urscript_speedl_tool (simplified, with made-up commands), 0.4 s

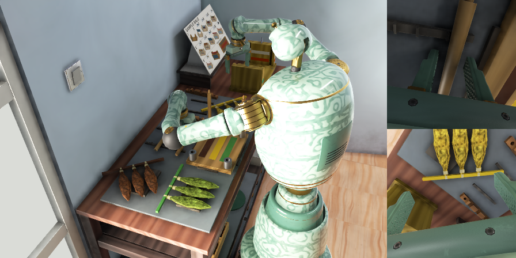R 176 875 1641, 1 100 -1, -84 0 -54, 110. L -79 1125 1424, 19 98 -8, 91 -21 -37, 36. Base. Camera 1156, -3 60 80, 100 5 0

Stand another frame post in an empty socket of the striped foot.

right: speedl(in_tool([0.000, 0.000, 0.000, 0.00, 0.00, 0.00]), a=5)
right: rq_move(0)
left: speedl(in_tool([0.001, -0.001, -0.001, 0.00, 0.00, 0.00]), a=5)
left: rq_move(255)
set_base([0.000, 0.000, 0.000])
